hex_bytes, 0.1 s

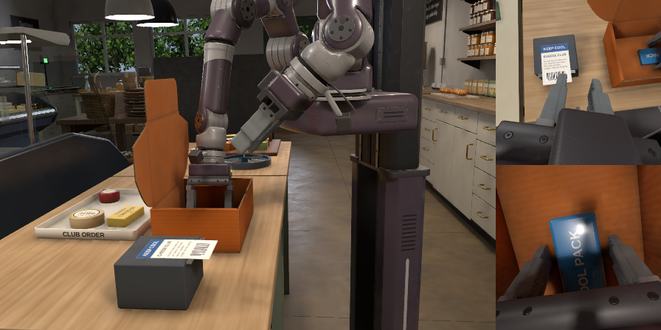R -98 329 994, -4 95 -30, -99 -1 11, 76. L -7 113 715, -68 71 17, 36 12 92, 30. Base. Camera 351, -1 21 98, 100 3 0

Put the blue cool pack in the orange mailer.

80080080080080080031D800800800800800800ADC800800800
